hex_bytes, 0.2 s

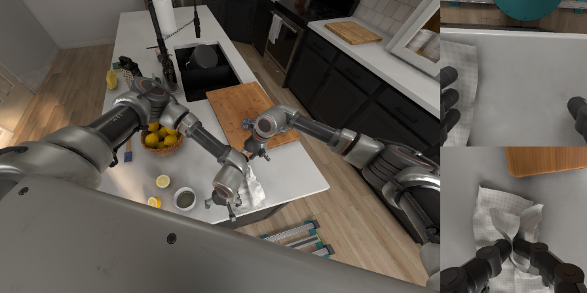R 118 620 352, -20 98 -5, 94 21 26, 0, tips 0 -11 146, 23 95 135, 0 6 148, -23 99 133. L 9 693 181, -6 100 -1, -97 -6 -24, 106, tips 0 63 145, 23 -60 146, 0 -61 147, -23 -61 147. Base. Head 15 56. Camera 723, 0 83 56, 100 0 0

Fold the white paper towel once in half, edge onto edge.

81D77084C7AD7EB804FF78008008008008008008008008008008008008037F988F80080080028B800800800800800800800800800800800800800800800800800
